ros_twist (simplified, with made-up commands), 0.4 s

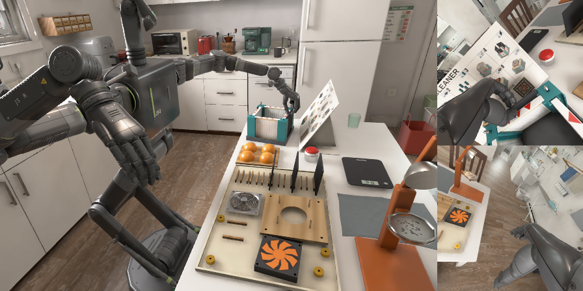R 275 -456 1160, 0 0 -100, 94 -34 0, 96, tips 15 -12 123, 21 106 124, 4 106 125, -13 107 122, -28 104 102. L 500 559 905, 1 1 -100, -98 18 0, 8, tips 15 -35 124, 24 -58 125, 7 -57 125, -10 -43 56, -22 -42 51. Base. Camera 600 -839 1452, -31 83 -47, 95 32 -6

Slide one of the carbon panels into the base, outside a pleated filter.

right_twist: {linear: {x: 0.001, y: 0.000, z: 0.000}, angular: {x: 0.00, y: 0.00, z: 0.00}}
right_gripper: {position: 0.096}
right_thumb: {thumb_x: 0.000, thumb_y: 0.000, thumb_z: 0.000}
right_index: {index_x: 0.000, index_y: 0.000, index_z: 0.000}
right_middle: {middle_x: 0.000, middle_y: 0.000, middle_z: 0.000}
right_ring: {ring_x: 0.000, ring_y: 0.000, ring_z: 0.000}
right_little: {little_x: 0.000, little_y: 0.000, little_z: 0.000}
left_twist: {linear: {x: 0.000, y: 0.000, z: 0.000}, angular: {x: 0.00, y: 0.00, z: 0.00}}
left_gripper: {position: 0.024}
left_thumb: {thumb_x: 0.000, thumb_y: 0.012, thumb_z: -0.001}
left_index: {index_x: 0.000, index_y: -0.006, index_z: 0.000}
left_middle: {middle_x: 0.000, middle_y: -0.007, middle_z: 0.000}
left_ring: {ring_x: 0.001, ring_y: 0.006, ring_z: 0.017}
left_little: {little_x: 0.002, little_y: 0.006, little_z: 0.020}
cmd_vel: {linear: {x: 0.000, y: 0.000}, angular: {z: 0.000}}
